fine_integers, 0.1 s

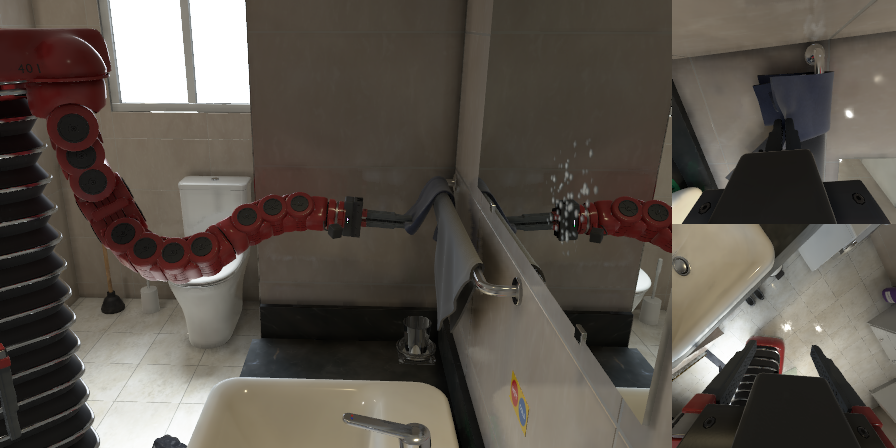R 654 -169 1169, 0 0 -100, 0 -100 0, 80. L 559 693 1212, 71 70 -8, 6 5 100, 4. Camera 1331 -220 1626, -70 64 -33, 67 74 0
65432,-16854,116920,-31411,0,24,8000,55931,69330,121245,7669,18395,16984,390

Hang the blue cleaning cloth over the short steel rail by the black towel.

65424,-16842,116925,-31408,-4,13,8000,56428,69866,120313,7667,18444,16944,0
